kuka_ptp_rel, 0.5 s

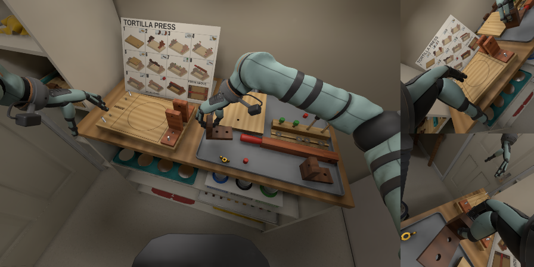R joints 74 44 -54 99 118 -80 -3, 471 -23 117, -1 -1 -100, -1 100 -1, 14, tips 13 27 104, 17 54 105, 3 54 105. L joints 53 105 -40 129 106 -57 39, 431 300 181, 0 0 -100, -91 42 0, 81, tips 13 10 103, 18 -89 104, 3 -90 105. Torso joints 232. Base. Camera 146 2 498, 61 1 -80, 1 -100 0

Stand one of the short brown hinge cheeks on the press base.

R: PTP_REL {A1 14.98, A2 0.33, A3 -6.16, A4 5.09, A5 -17.22, A6 0.71, A7 50.78}
R: GRIP(0.1)
L: PTP_REL {A1 0.04, A2 -0.11, A3 0.00, A4 -0.03, A5 -0.04, A6 -0.11, A7 0.08}
